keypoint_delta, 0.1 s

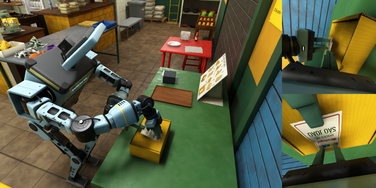R 108 711 642, 39 90 -17, 35 2 94, 30. L 15 701 677, 91 25 -34, -23 97 9, 0. Base. Camera 810, 1 57 82, 100 -1 0

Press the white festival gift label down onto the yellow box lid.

R501506500496500496500500504 L499500500500499500500499500 B500500500
